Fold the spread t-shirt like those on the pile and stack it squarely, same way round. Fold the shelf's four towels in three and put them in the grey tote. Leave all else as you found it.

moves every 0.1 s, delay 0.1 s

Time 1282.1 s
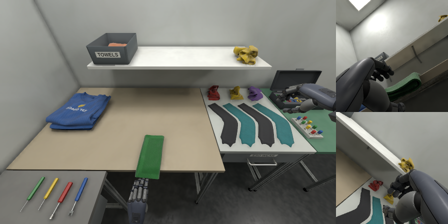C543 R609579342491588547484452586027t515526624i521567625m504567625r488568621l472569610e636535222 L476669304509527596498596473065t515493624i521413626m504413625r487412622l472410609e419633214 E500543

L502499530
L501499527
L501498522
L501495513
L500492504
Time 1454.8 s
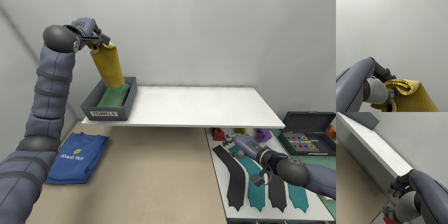C543 R568628327483591538463458583026t515526625i521567625m504567625r487568621l472570609e640562238 L432540400495567574504574433003t515464626i523445627m504446626r488455621l473451609e408587303 E500543

L492505514499503499500
L493506514499502500500
L494508514499502500500
L495510513499503500500
L496512513499503500500
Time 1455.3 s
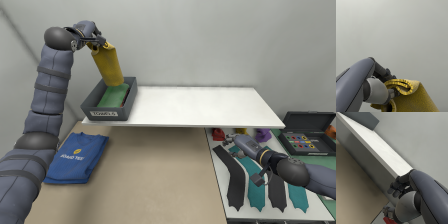C543 R568628327483591538463458583026t515526625i521567625m504567625r487568621l472570609e640562238 L428544408500569573501573431003t516464626i523445627m504446626r488455620l473451609e408585304 E500543

L496513513499502500500
L497512513499502500500
L498508514499502500500
L499504515498502500500
L500502516
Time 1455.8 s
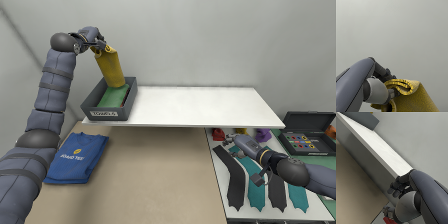C543 R568628327483591538463458583026t515526625i521567625m504567625r487568621l472570609e640562238 L427550416503570571498571430003t516464626i523445627m504446626r488455620l473451609e409584304 E500543

L501502517499501500500
L501501518499501500500
L500501518498501500500
L500502518
L500502518499500500500
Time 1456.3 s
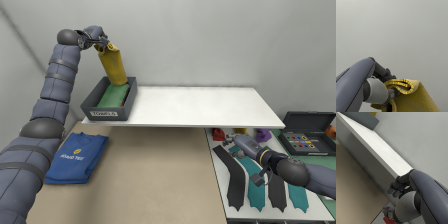C543 R568628327483591538463458583026t515526625i521567625m504567625r487568621l472570609e640562238 L427551425504573569496569427003t516464626i523445627m504446626r488455620l473451609e413578309 E500543

L500501516
L500500514
L500501510499499500500
L500500506
L500500502
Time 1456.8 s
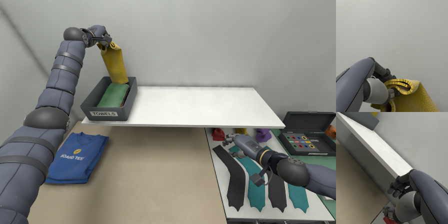C543 R568628327483591538463458583026t515526625i521567625m504567625r487568621l472570609e640562238 L427552433504574568496568426003t516464626i523445627m504447626r488455620l473451609e418570312 E500543

hold
hold
hold
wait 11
L499502500499501500500
L498506499
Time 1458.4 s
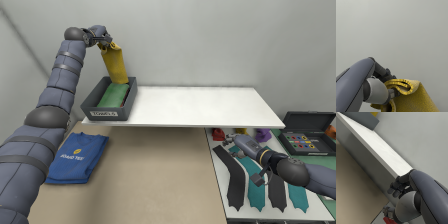C543 R568628327483591538463458583026t515526625i521567625m504567625r487568621l472570609e640562238 L427552433504574567497568426003t516464626i523445627m504447626r488455620l473451609e419570313 E500543

L498509497497500501500
L499512494496499501500
L499513490495500500500
L499515487493500500500
L499512485493500500500
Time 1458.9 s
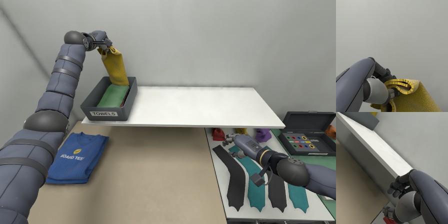C543 R568628327483591538463458583026t515526625i521567625m504567625r487568621l472570609e640562238 L426558430503578562496562422003t516464626i523445627m504447626r488456620l473451609e417573311 E500543

L500512484493500500500
L500511483493500500500
L500511483492500500500
L500510483492501500500
L499510484493501501500
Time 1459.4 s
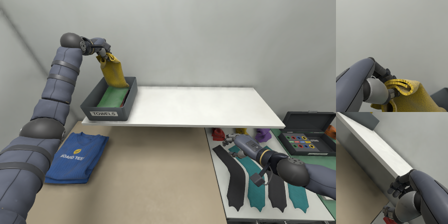C543 R568628327483591538463458583026t515526625i521567625m504567625r487568621l472570609e640562238 L426565421503586551496551414003t516464626i523445627m504447626r488456620l473451609e413578309 E500543

L499511484493501501500
L500511484493500500500
L500512484493500500500
L500512485494500500500
L499513485494500500500
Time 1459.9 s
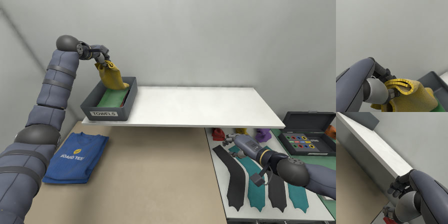C543 R568628327483591538463458583026t515526625i521567625m504567625r487568621l472570609e640562238 L426571412502591540494540409003t516464626i523446627m504447626r488456620l473451609e409581306 E500543

L499514486494500500500
L499514487494500500500
L500515487494500500500
L500515487494500501500
L500516487493501501500e493503494
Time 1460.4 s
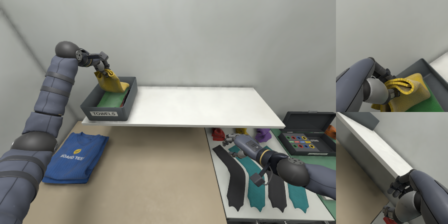C543 R568628327483591538463458583026t515526625i521567625m504567625r487568621l472570609e640562238 L426578405502595532495532405003t516464626i523446626m504447626r488456620l473451609e406585303 E500543

L500516488493501500500
L499516489493500500500
L499516489493500500500
L500516489493501500500
L500516489493501501500
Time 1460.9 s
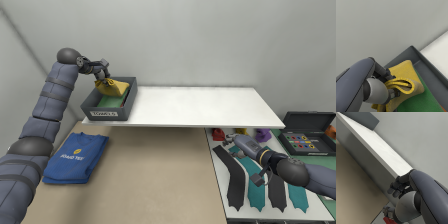C543 R568629327483591538463458583026t515526625i521567625m504567625r487568621l472570609e640562239 L425587398501598520494520402003t516464626i523446626m504447625r488456620l473451609e404588300 E500543

L500517489493500501500
L500518489493500500500
L500518490494500500500
L500515490496500500500
L500512490497500500500
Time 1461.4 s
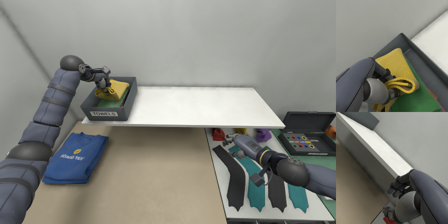C543 R568629327483591538463458583026t515526625i521567625m504567625r487568621l472570609e640562239 L425598391501600507493507401003t516465626i523446626m504448625r489456620l473451609e402590298 E500543

L499507491499500500500
L499503493
L500501496501500500500
hold
L500500500
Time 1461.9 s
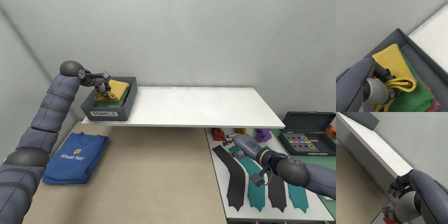C543 R568629327483591538463458583026t515526625i521567625m504567625r487568621l472570609e640562239 L425601388501600507493507400003t516465626i523446626m504448625r489456620l473451609e400593295 E500543

hold
hold
L500500498
L500501496
L500502495
L500502495
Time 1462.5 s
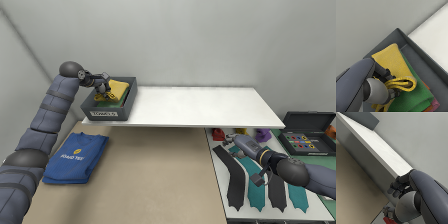C543 R568629327483591538463458583026t515526625i521567625m504567625r487568621l472570609e640562238 L425601387501600507493507401003t516465626i523446626m504448625r489456620l473451609e400594294 E500543

L500501495
L500501495
hold
hold
hold
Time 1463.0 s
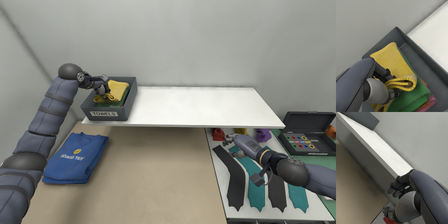C543 R568629327483591538463458583026t515526625i521567625m504567625r487568621l472570609e640562239 L425602385501600507493507401003t516465626i523446626m504448625r489456620l473451609e399595292 E500543

hold
Lt504461481i497520491m501510495r500500499l499499500
Lt502477490i498507496m500500498r499492501l499494501
Lt500501497i499489500m500489500r499483502l498482501
Lt500513498i501484499m500483500r499479502l499479501
Lt500516499i500483499m500483500r500478501l500485500
Lt500515500m500488500r500487500l501491499
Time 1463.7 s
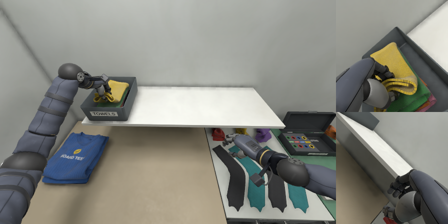C543 R568629327483591538463458583026t515526625i521567625m504567625r487568621l472570609e640562239 L425602385501600507493507400019t515469624i521434626m504435625r487438622l471433611e399595292 E500543

Lt500506500i500496500m500496500l501495499
Lt500500501i500501500
hold
hold
Lt500499500
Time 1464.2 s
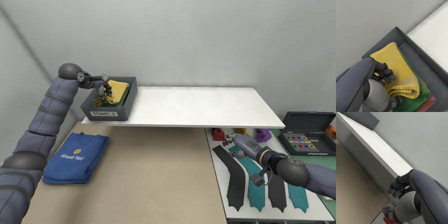C543 R568629327483591538463458583026t515526625i521567625m504567625r487568621l472570609e640562239 L425602385501600507493507400035t515478625i521429625m504428625r487428622l472426609e399595292 E500543

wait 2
L499497499
L499492498
L500486498
L501482498
L501477499
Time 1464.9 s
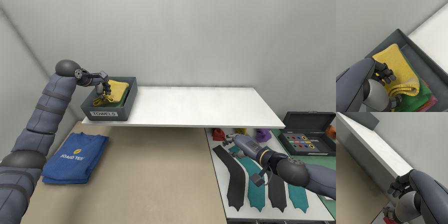C543 R568629327483591538463458583026t515526625i521567625m504567625r487568621l472570609e640562239 L425597384501600507493507400034t515478625i521429625m504428625r487428622l472426609e399594293 E500543

L500474500
L500474501
L501475502501500500500
L501474503
L501475503501500500500
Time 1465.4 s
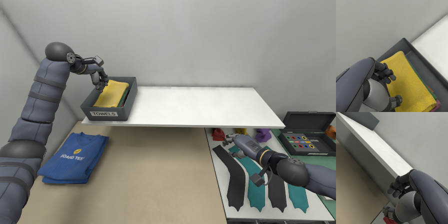C543 R568629327483591538463458583026t515526625i521567625m504567625r487568621l472570609e640562239 L425585384501600507493507401034t515478625i521429625m504428625r487428622l472426609e400587298 E500543

L502477504502500500500
L502480504
L501485503
L500490502501500500500
L500495502
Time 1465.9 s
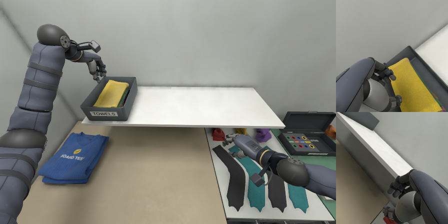C543 R568629327483591538463458583026t515526625i521567625m504567625r487568621l472570609e640562239 L426573386501600509493509401034t515478625i521429625m504428625r487428622l472426609e402580302 E500543

hold
hold
hold
L501500494501500500500t500508500i500492500m500492500r500492500l500491500
L502500487502501500500t500517500i500483500m500484500r500487500l500483499
L503500478503502500500t500517500i500483500m500484500r500486500
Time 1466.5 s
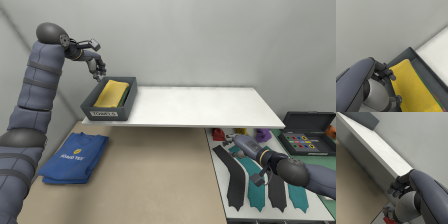C543 R568629327483591538463458583026t515526625i521567625m504567625r487568621l472570609e640562238 L426573387501599510493510401034t515478625i521429625m504428625r487428622l472426609e402580302 E500543

L504500470505503499500r500488500
L507500464506504499500
L509501462506505499500l500499500
L512505463506506499500m500499500l500499500
L515511464507506498500
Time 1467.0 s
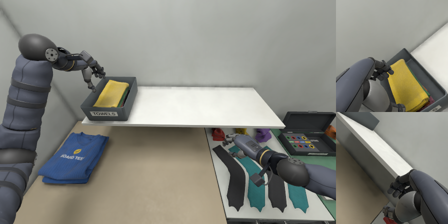C543 R568629327483591538463458583026t515526625i521567625m504567625r487568621l472570609e640562239 L429573371503598520487520403069t515495625i521411625m504411625r487410622l472409608e394589292 E500543

L517516465507506498500
L517519466507506498500
L517521468506506499500
L516523471505507499500
L515525473505507498500
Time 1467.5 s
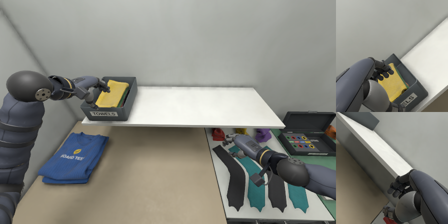C543 R568629327483591538463458583026t515526625i521567625m504567625r487568621l472570609e640562239 L438581352508594533477534409070t515496625i521411625m504411625r487410622l472409608e388602276 E500543

L514527474504507498500
L513526478504506499500
L511524482503505499500
L508519487502504499500
L505513491502502499500
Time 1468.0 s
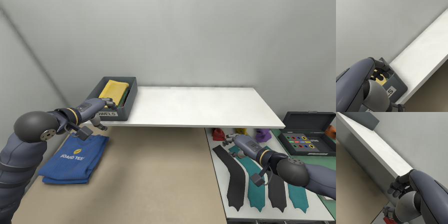C543 R568629327483591538463458583026t515526625i521567625m504567625r487568621l472570609e640562239 L445595340515591539468542415070t515496625i521411625m504411625r487410622l472409608e387612256 E500543

L502507496501501499500
hold
hold
hold
hold
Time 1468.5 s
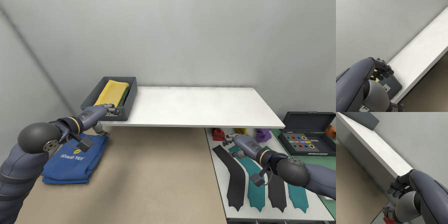C543 R568629327483591538463458583026t515526625i521567625m504567625r487568621l472570609e640562239 L447598337517590541467544416070t515496625i521411625m504411625r487410622l472409608e388615251 E500543

hold
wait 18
B497500500
B487500500
B473500500
B459500500
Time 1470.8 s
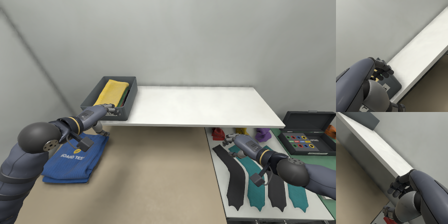C543 R568629326483591538463458583026t515526625i521567625m504567625r487568621l472570609e640562236 L447598337517590540467543416070t515496625i521411625m504411625r487410622l472409608e388615249 E500543

B449500500
B442500500
B440500500
B441500500
B447500500
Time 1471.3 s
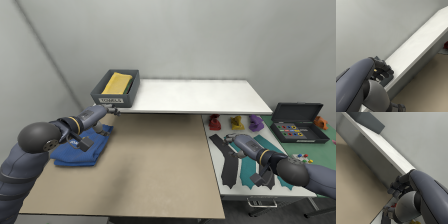C543 R568628327483591538463458583026t515526625i521567625m504567625r487568621l472570609e640562240 L447598338517590541467544417070t515496625i521411625m504411625r487410622l472409608e388615252 E500543

B456500500
B468500500
B482500500
hold
hold
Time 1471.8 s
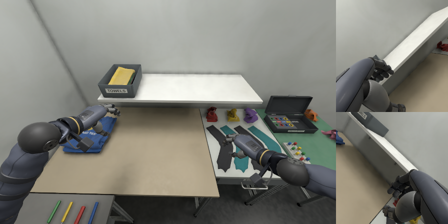C543 R568628327483591539463458583026t515526625i521567625m504567625r487568621l472570609e640562241 L447598338517590541467544417070t515496625i521411625m504411625r487410622l472409608e388615253 E500543

hold
hold
hold
hold
hold
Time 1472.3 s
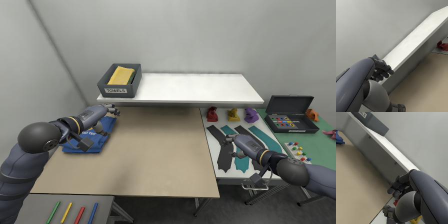C543 R568629327483591538463458583026t515526625i521567625m504567625r487568621l472570609e640562238 L447598337517590540467544416070t515496625i521411625m504411625r487410622l472409608e388615251 E500543

hold
hold
hold
hold
hold
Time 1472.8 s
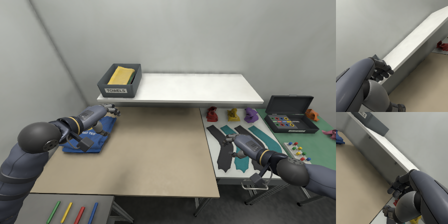C543 R568629326483591538463458583026t515526625i521567625m504567625r487568621l472570609e640562238 L447598337517590540467543416070t515496625i521411625m504411625r487410622l472409608e388615250 E500543

hold
hold
hold
hold
hold
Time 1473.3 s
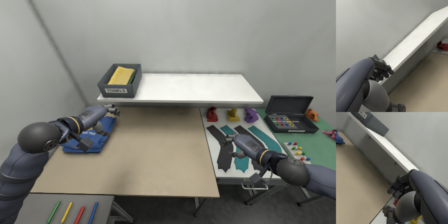C543 R568629327483591538463458583026t515526625i521567625m504567625r487568621l472570609e640562238 L447598337517590540467544416070t515496625i521411625m504411625r487410622l472409608e388615251 E500543

hold
hold
hold
hold
hold
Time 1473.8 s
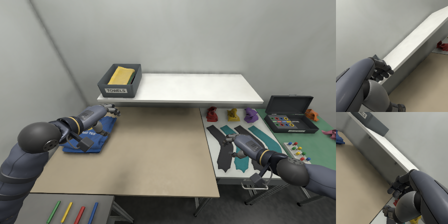C543 R568629327483591538463458583026t515526625i521567625m504567625r487568621l472570609e640562239 L447598337517590540467544416070t515496625i521411625m504411625r487410622l472409608e388615251 E500543

done
